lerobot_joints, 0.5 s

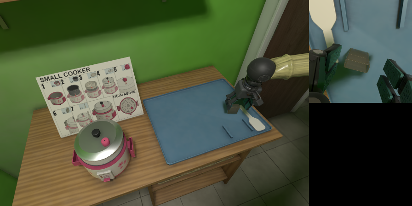R joints 147 75 30 133 85 77 -93, 546 -401 923, 17 -10 -98, 56 83 1, 72. Torso joints 582. Base. Camera 267 184 1531, 61 -32 -73, -52 -85 -6
{"j1.pos": 146.9, "j2.pos": 74.8, "j3.pos": 30.2, "j4.pos": 133.4, "j5.pos": 85.0, "j6.pos": 77.2, "j7.pos": -92.9, "grip.pos": 64, "t1.pos": 581.7, "forward.pos": 0.0, "left.pos": 0.0, "turn_left.pos": 0.0}

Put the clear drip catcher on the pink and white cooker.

{"j1.pos": 146.5, "j2.pos": 74.8, "j3.pos": 29.8, "j4.pos": 133.3, "j5.pos": 84.2, "j6.pos": 76.9, "j7.pos": -92.9, "grip.pos": 64, "t1.pos": 581.7, "forward.pos": 0.1, "left.pos": 0.0, "turn_left.pos": 0.0}
